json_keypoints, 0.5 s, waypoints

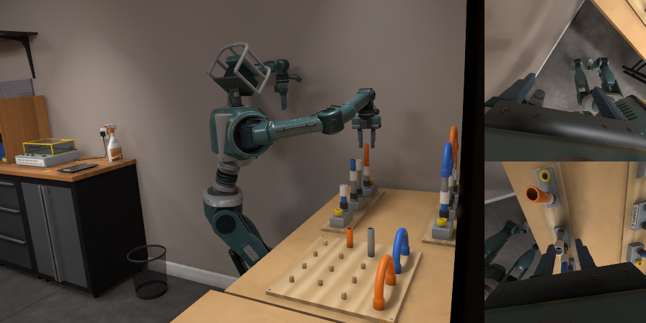R 548 -173 256, 1 0 -100, 77 -63 1, 38. L 302 269 412, 0 -1 -100, -27 -96 1, 110. Base. Camera -176 -1790 585, 11 97 -21, 99 -13 -8
{"right": {"points": [547.2, -172.6, 376.2, 525.4, -154.2, 256.0, 570.6, -191.2, 256.4]}, "left": {"points": [302.2, 270.3, 531.8, 284.4, 206.8, 412.4, 319.8, 331.9, 411.3]}, "base": [0.0, 0.0, 0.000]}

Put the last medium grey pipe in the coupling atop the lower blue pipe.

{"right": {"points": [471.3, -351.4, 334.3, 448.3, -333.2, 214.3, 493.5, -370.1, 214.3]}, "left": {"points": [302.0, 270.3, 531.8, 284.2, 206.9, 412.2, 319.6, 332.0, 411.3]}, "base": [-0.1, -0.1, 0.000]}
